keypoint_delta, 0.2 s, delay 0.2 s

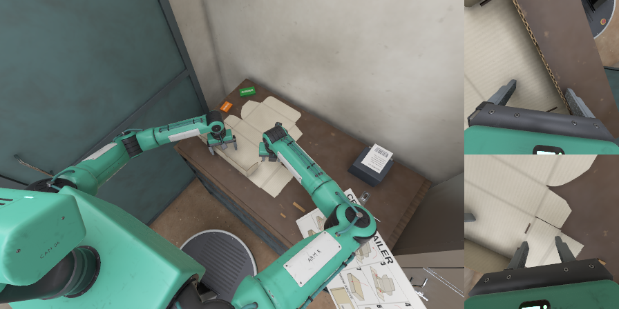R 48 919 433, -5 100 6, 99 5 -10, 56. L -174 966 520, 2 99 -13, -99 0 -16, 105. Base. Camera 1004, -12 88 45, 99 14 0

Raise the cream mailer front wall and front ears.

R545524540511501544495501440 L503516499489491496480508492
